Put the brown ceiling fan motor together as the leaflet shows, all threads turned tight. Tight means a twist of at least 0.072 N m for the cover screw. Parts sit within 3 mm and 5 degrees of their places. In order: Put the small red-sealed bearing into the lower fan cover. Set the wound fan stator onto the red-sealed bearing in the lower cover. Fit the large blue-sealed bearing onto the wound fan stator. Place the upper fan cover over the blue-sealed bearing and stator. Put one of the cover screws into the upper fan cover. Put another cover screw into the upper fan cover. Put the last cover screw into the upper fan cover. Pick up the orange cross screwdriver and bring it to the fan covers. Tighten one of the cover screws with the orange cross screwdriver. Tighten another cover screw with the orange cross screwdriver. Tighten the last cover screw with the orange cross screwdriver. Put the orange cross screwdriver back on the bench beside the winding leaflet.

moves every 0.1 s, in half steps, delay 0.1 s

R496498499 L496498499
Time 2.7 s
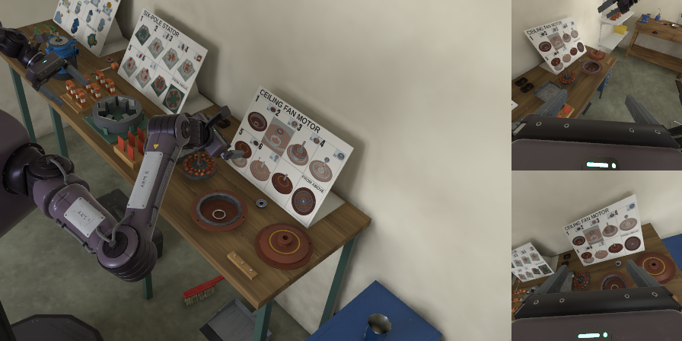C542 R501724528546557568562533429110e453707412 L387730576580551467463499407110e264725582

R496492499 L496494499
R498478499e503482503 L498480499e502482501
R498464499e503466503 L498464499e504466501
R497454497e503458503 L496454499e504458501
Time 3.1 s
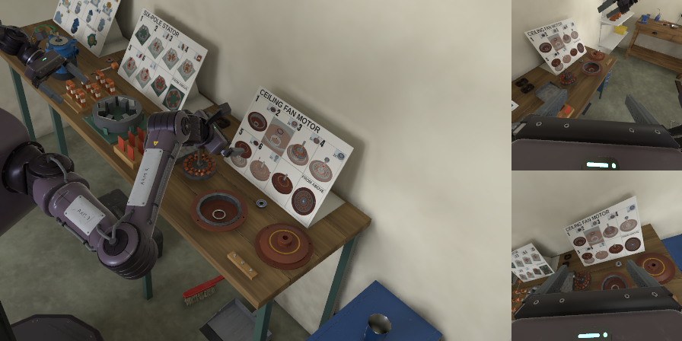C542 R501721528546557568562533429110e454706412 L387727576580551467463498407110e264724582

R496452499e503456503 L497454497e502458501
R496460499e503462503 L497460497e502462501
R496474499e502468501 L496474499e500470500
hold
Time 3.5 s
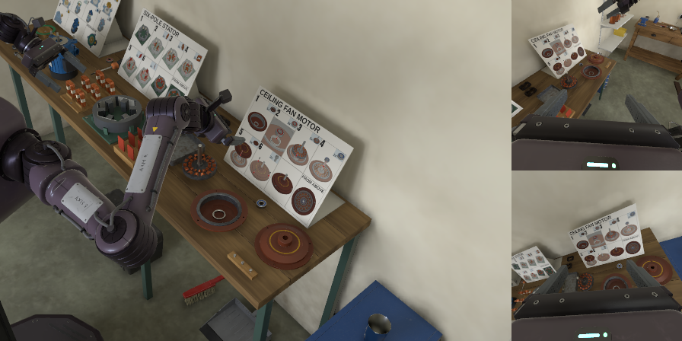C542 R500711528546557568562533429110e454697412 L387718576580551468463499407110e264714582

hold
hold
hold
hold
B501501499
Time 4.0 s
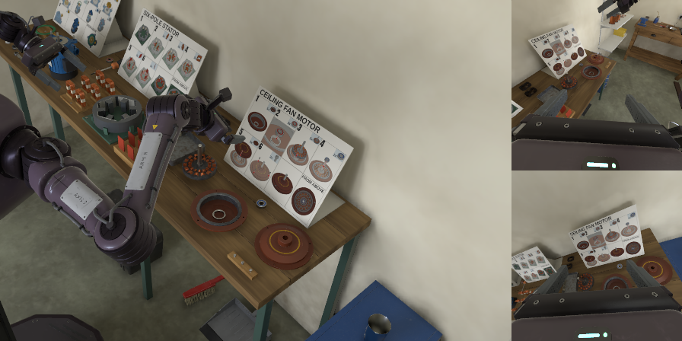C542 R500711528546557568562533429110e453695412 L387717576580551467463498407110e264713582

B504505496
B510513492
B517520487
B523527483
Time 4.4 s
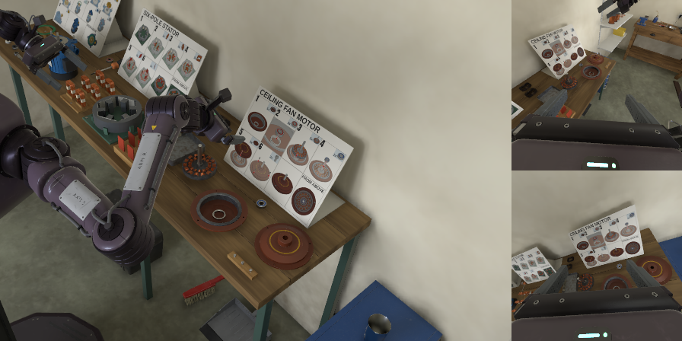C542 R500711528547557567561534429110e451695414 L387717577579551467462499408110e264713586

B528533479
R497498503 B533539476
B536542472
B539546470
